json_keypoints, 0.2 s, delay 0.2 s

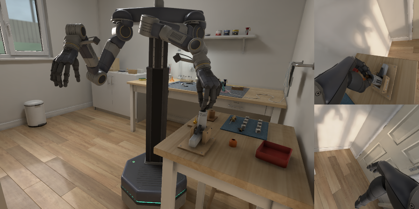R 472 -340 211, 0 0 -100, 100 0 0, 96, tips 15 -12 123, 21 106 124, 4 106 125, -13 107 122, -28 104 102. L 539 199 150, -1 -1 -100, -95 -32 1, 8, tips 15 -35 123, 24 -57 125, 5 -59 125, -10 -41 57, -22 -41 52. Base. Camera 1178 46 335, -96 -3 -28, -4 100 3
{"right": {"points": [472.8, -340.6, 331.3, 414.5, -340.2, 211.4, 530.5, -340.2, 211.1], "thumb": [14.9, -12.0, 123.1], "index": [21.1, 105.6, 124.2], "middle": [3.9, 106.3, 125.3], "ring": [-12.5, 106.7, 121.6], "little": [-28.1, 104.4, 102.2]}, "left": {"points": [540.4, 200.0, 270.3, 526.0, 194.9, 150.5, 552.8, 203.8, 150.2], "thumb": [15.2, -34.8, 123.2], "index": [23.7, -57.4, 124.8], "middle": [5.5, -58.6, 124.7], "ring": [-9.9, -41.1, 57.2], "little": [-21.7, -40.9, 51.9]}, "base": [0.0, 0.0, 0.000]}

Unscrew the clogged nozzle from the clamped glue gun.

{"right": {"points": [473.2, -339.6, 331.8, 414.9, -339.2, 212.0, 530.9, -339.2, 211.7]}, "left": {"points": [540.7, 201.0, 270.1, 532.8, 193.3, 150.2, 547.1, 207.3, 150.0], "thumb": [17.3, -53.8, 115.9], "index": [21.7, -47.3, 120.8], "middle": [5.4, -48.5, 120.4], "ring": [-9.9, -43.6, 55.5], "little": [-21.4, -41.3, 51.4]}, "base": [0.1, -0.1, 0.000]}
